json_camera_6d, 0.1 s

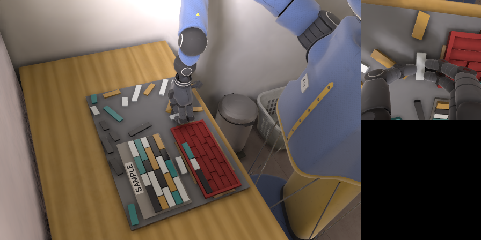R -8 -18 1341, -9 64 76, 43 72 -55, 14, tips 0 -20 158, 15 17 160, -15 17 160. Base. Camera 1033, 9 -64 -76
{"arm": {"position": [-0.008, -0.018, 1.341], "rotation": [0.899, -0.277, 0.339, 0.429, 0.717, -0.550], "gripper": 0.014, "thumb": [0.000, -0.020, 0.158], "index": [0.015, 0.017, 0.160], "middle": [-0.015, 0.017, 0.160]}, "base": [0.000, 0.000, 0.000]}

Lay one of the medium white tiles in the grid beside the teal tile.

{"arm": {"position": [-0.006, -0.025, 1.329], "rotation": [0.891, -0.291, 0.347, 0.444, 0.716, -0.539], "gripper": 0.000, "thumb": [0.000, -0.016, 0.157], "index": [0.015, 0.014, 0.158], "middle": [-0.015, 0.014, 0.158]}, "base": [0.000, 0.000, 0.000]}
